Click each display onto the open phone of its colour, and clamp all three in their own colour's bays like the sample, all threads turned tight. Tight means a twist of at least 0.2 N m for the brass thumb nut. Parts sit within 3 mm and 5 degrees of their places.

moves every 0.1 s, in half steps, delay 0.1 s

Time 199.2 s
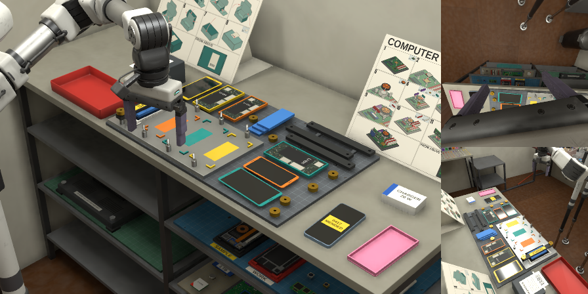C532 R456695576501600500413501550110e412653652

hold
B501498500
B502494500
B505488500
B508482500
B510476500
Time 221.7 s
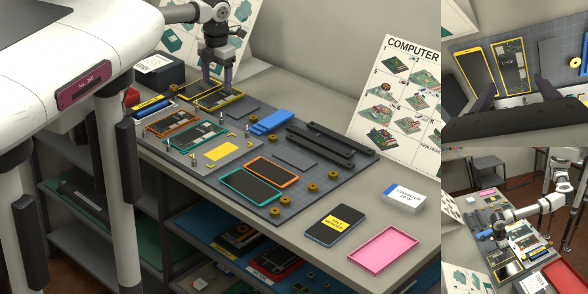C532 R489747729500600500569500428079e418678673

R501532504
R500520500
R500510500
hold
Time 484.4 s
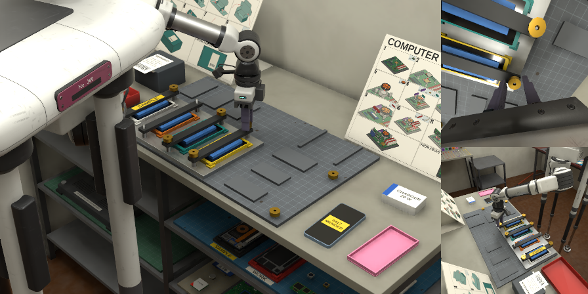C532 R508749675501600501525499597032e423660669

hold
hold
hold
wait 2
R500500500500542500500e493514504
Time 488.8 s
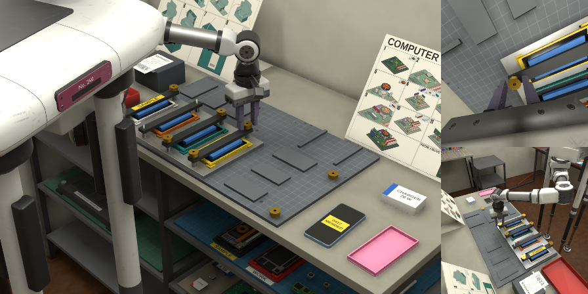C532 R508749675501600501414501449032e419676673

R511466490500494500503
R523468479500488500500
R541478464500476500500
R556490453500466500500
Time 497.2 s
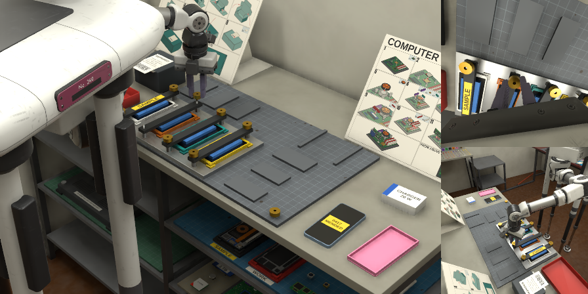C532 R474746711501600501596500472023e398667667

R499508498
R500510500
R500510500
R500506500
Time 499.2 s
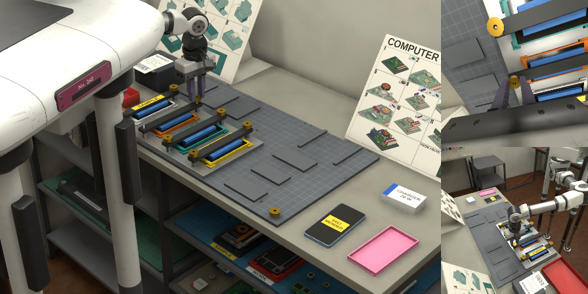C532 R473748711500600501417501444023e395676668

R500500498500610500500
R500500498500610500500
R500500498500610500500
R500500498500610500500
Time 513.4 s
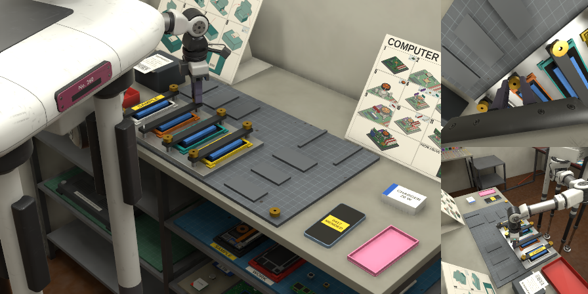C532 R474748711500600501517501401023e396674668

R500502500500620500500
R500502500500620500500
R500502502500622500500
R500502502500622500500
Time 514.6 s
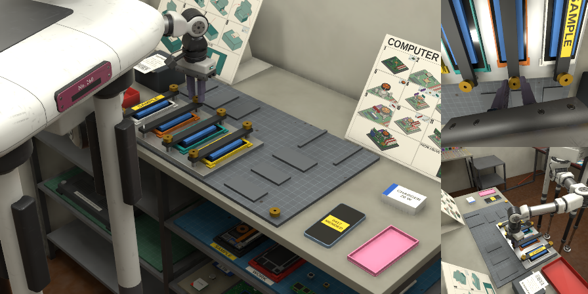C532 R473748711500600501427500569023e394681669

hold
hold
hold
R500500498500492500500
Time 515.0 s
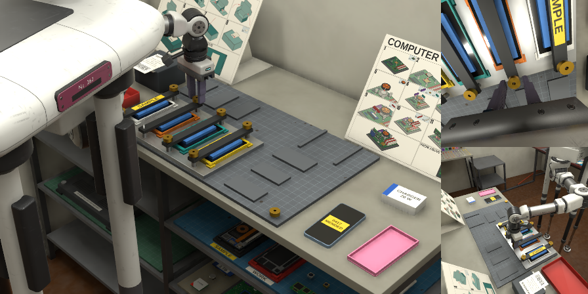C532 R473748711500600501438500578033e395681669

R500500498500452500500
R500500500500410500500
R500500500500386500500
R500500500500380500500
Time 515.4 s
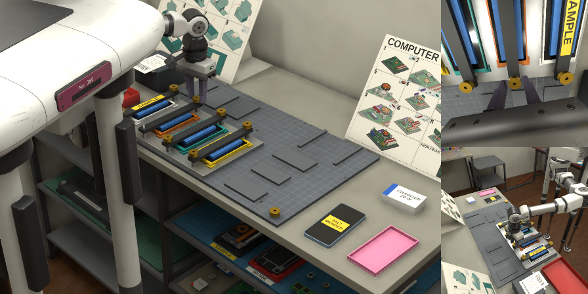C532 R474749711500600501417500556033e395680669

R500500500500380500500
R500500500500380500500
R500500500500380500500
R500500500500380500500
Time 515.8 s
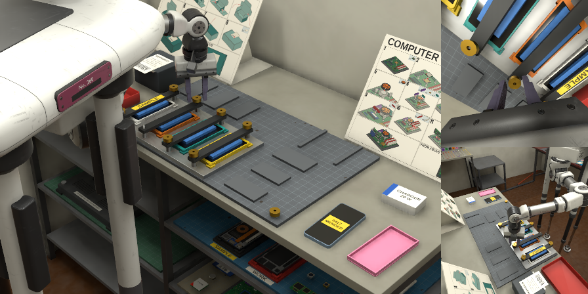C532 R473749711500600501403500476033e395678669

R500500500500380500500
R500500500500378500500e502496500
R500500500500378500500
R500500500500380500500
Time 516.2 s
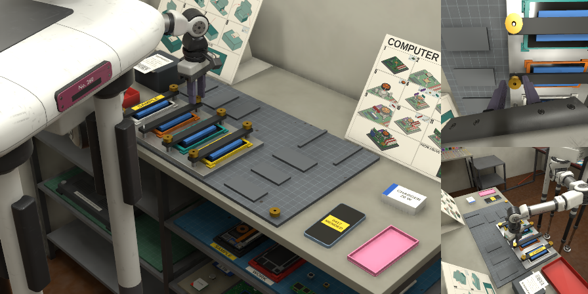C532 R474748711500600501453501412033e396676668

R500500500500380500500
R500500500500380500500
R500500500500380500500
R500500500500380500500
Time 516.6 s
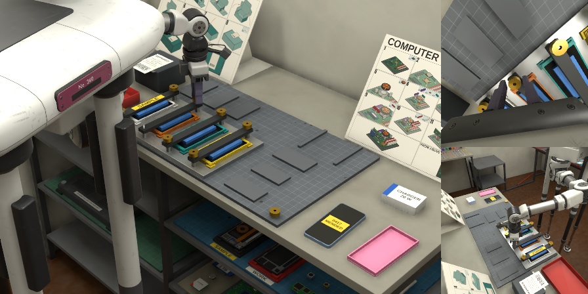C532 R474748711500600500544500410033e396673668

R500500500500380500500
R498500500500380500500
R498500500500380500500
R500500500500380500500
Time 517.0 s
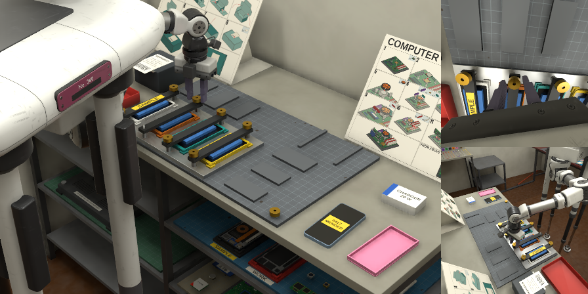C532 R473749711500600500593500462033e397670668

R500500500500380500500
R500500500500380500500
R500498500500378500500
R500500500500378500500
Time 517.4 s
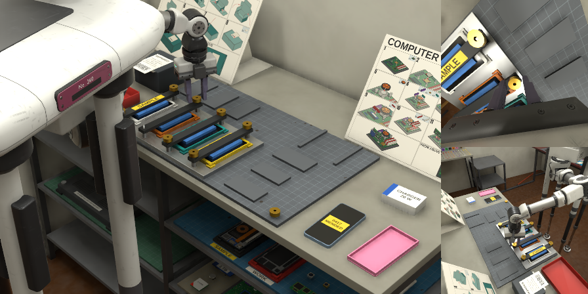C532 R473749711501600501590499543033e398666667

R500500500500380500500
R500500500500380500500
R500500500500380500500
R500500500500388500500
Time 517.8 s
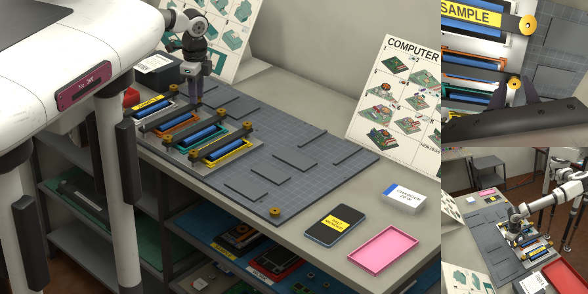C532 R473749711501600501517499598033e401660666

R500500500500426500500
hold
R500500500498494500500
R500500500498500500480
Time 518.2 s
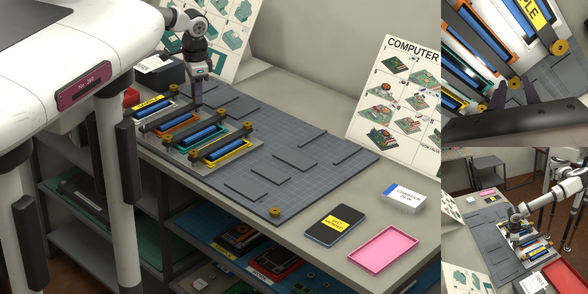C532 R474749711500600501475499597033e402658666

hold
hold
hold
hold
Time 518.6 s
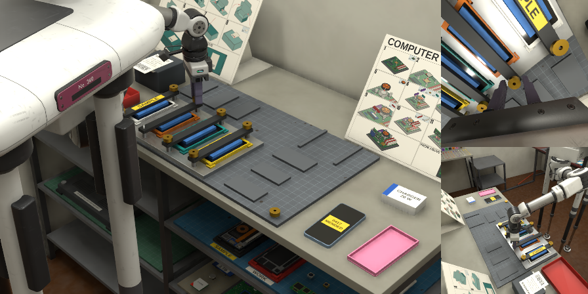C532 R474749711501600500474500597033e402658666

hold
hold
hold
R500500502502546500500
R500500502502594500500e486526505
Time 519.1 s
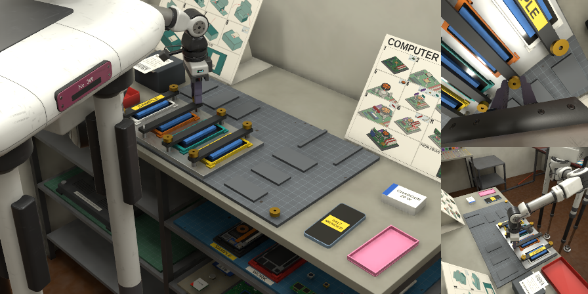C532 R474749711501600500475500597024e402658666

R500500500500618500500
R500500500500620500500
R500500500500620500500
R500500502500620500500
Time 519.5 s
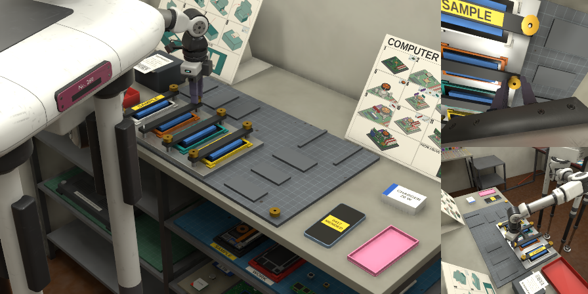C532 R474749711500600500544500590024e400663667

R500500502500620500500
R500500502500620500500
R500500502500620498500
R500500500500620498500
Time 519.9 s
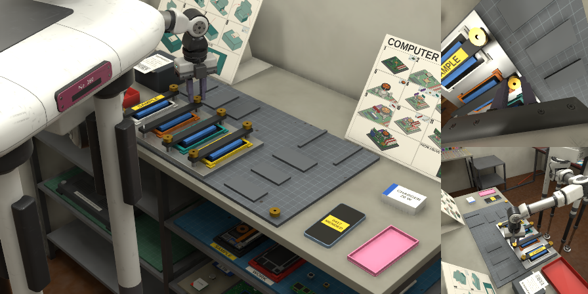C532 R473749711500600500596500527024e398668668

R500500500500622500500
R500500500500622500500
R500500502500620498500
R500500502500620498500
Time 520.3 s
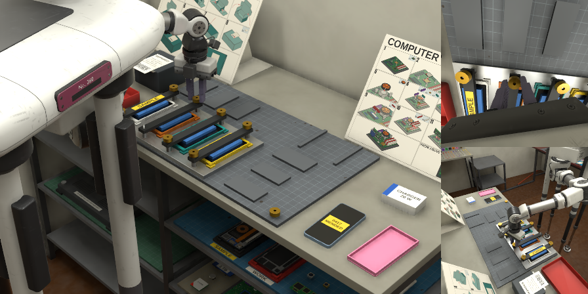C532 R473749711500600500584500446024e397671668

R502500500500620500500
R502500500500620500500
R502500500500620500500
R500500500500622498500
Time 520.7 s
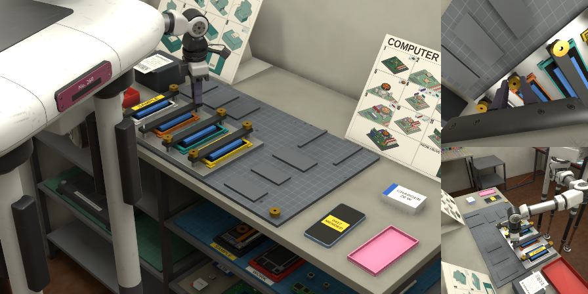C532 R473749711500600501517501401024e396675668

R500500500500622498500
R502500500500620500500
R502500500500620500500
R502500500500620500500
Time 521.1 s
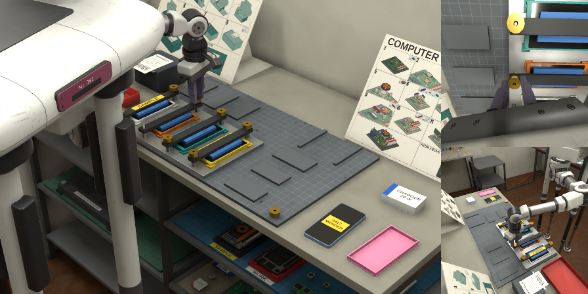C532 R473749711500600501438501421024e395677669

R500500500500620500500
R500500500500620500500
R500500500500622500500
R502500500500622500500
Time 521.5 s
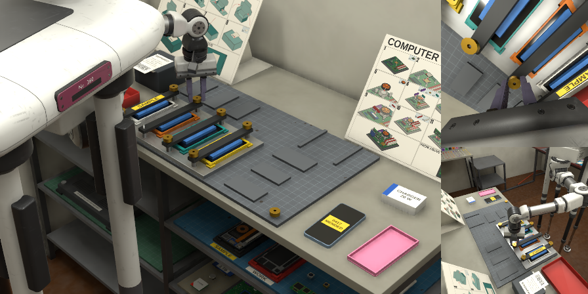C532 R473749711500600501400500493024e395679669

R502500500500620500500
R502500500500612500510
R500500500500574500508
R500500500500532500500
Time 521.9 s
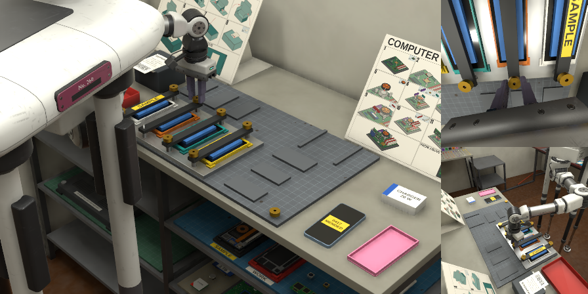C532 R473749711500600501427500568024e395681669

hold
R500500500500492500500
R500500500500452500500
R500500500500410500500
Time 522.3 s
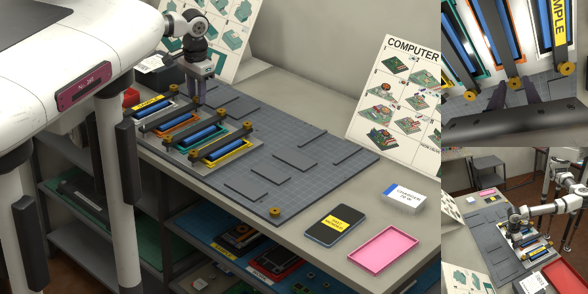C532 R473749711500600501436499577034e395681669

R500500500500386500500
R500500500500380500500
R500500500500380500500
R500500500500380500500
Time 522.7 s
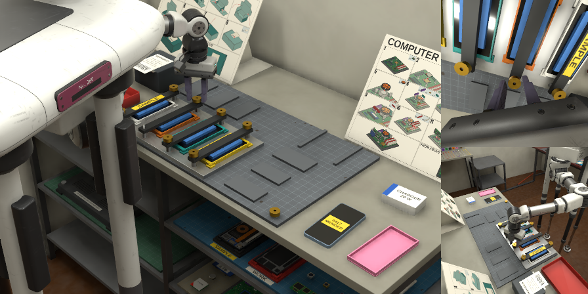C532 R473749711500600501402500518032e395680669

R500500500500380500500
R500500500500380500500
R500500500500380500500
R500500500500378500500
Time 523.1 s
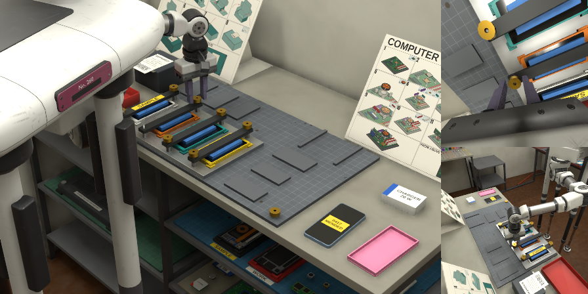C532 R473749711500600501421500439032e395678669

R500500500500378500500
R500500500500380500500
R500500500500380500500
R500500500500380500500e499490498
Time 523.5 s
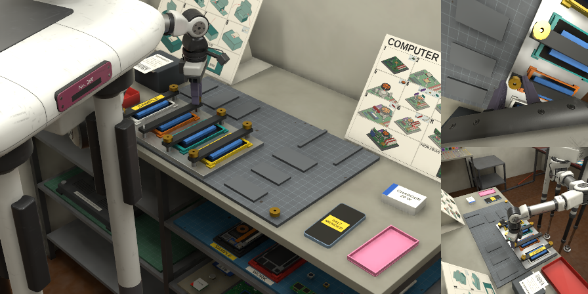C532 R474749711500600501493501400032e396675668

R500500500500380500500
R500500500500380500500
R500500500500380500500
R500498500500380500500
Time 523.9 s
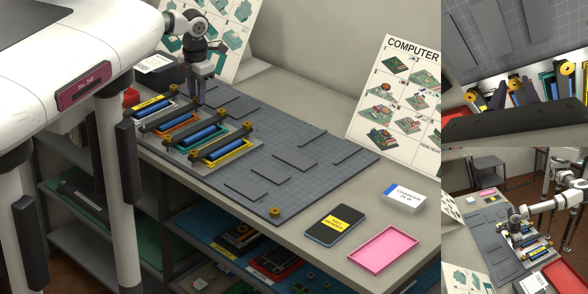C532 R474749711500600500569500428032e396673668

R500500500500380500500
R500500500500380500500
R500500500500378500500
R500500500500378500500
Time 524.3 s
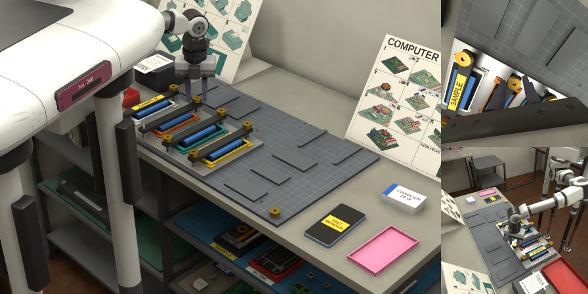C532 R474749711500600501600500503032e397669668

R500500500500380500500
R500500500500380500500e507484497
R500500500500380500500
R500500500500380500500
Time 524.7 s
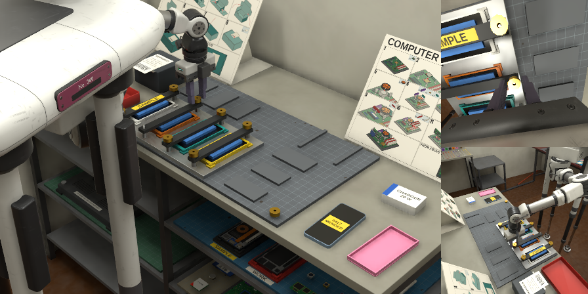C532 R474749711501600501556499583032e399664667

R500500500500380500500
R500498500498388500500
R500500500498426500500
R500500500500468500500
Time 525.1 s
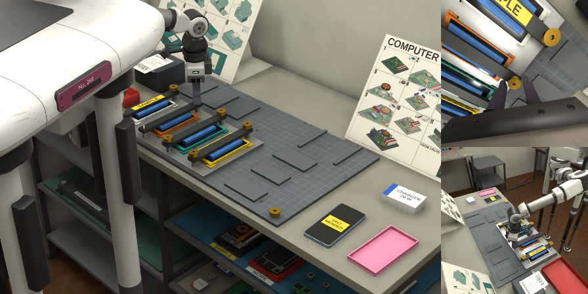C532 R474749711501600501488499599032e401660666

hold
R500500500500500500480
hold
hold
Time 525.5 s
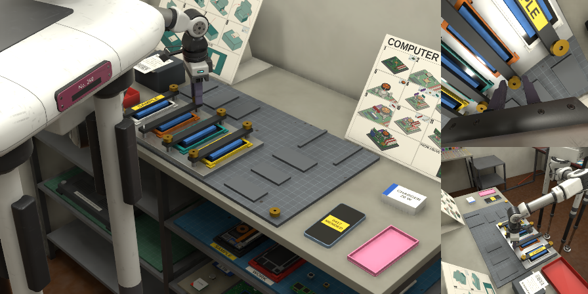C532 R474749711500600501474499597032e402659666

hold
hold
hold
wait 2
R500500502500542500500
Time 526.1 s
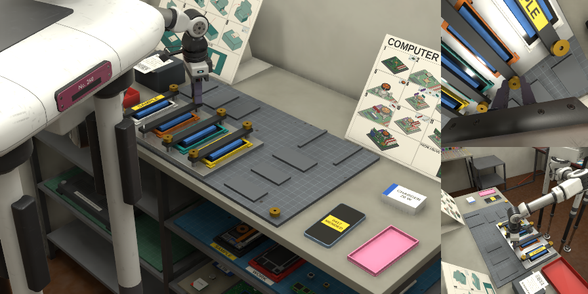C532 R474749711500600501474500597023e402660666

R500500500500584500500
R500500500500606500500
R500500500500608500500
R500500502500608500500
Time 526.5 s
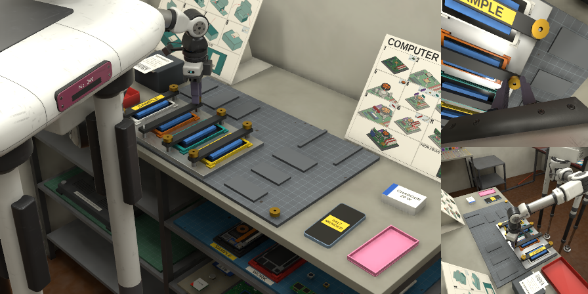C532 R474749711500600500537500593023e400663667

R500500502500606500500
R500500502500606500500
R500500500500606500500
R500500500500608498500
